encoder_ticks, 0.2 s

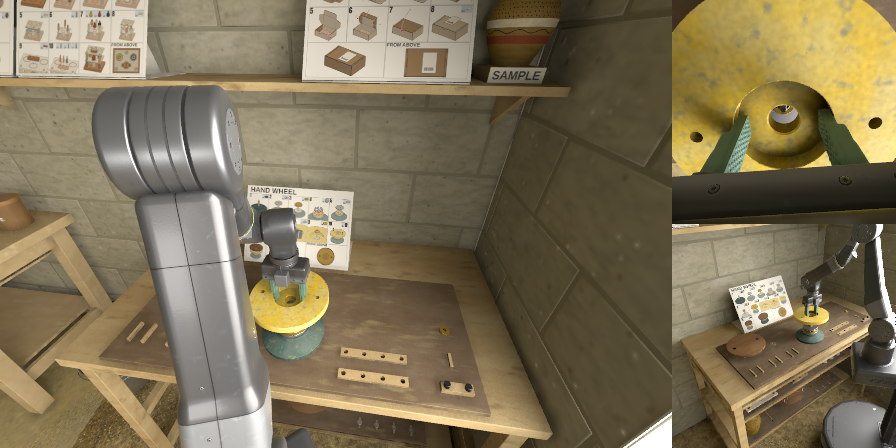R joints 22 28 100 0 52 18, 418 -212 168, 0 0 -100, -64 -77 0, 62. Torso joints 468. Base. Camera -92 -47 730, 72 -44 -54, -52 -85 0
2293,2364,3187,2046,2641,2253,62,468,0,0,2048

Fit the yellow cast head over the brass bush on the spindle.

2291,2372,3190,2048,2630,2253,75,468,0,0,2048
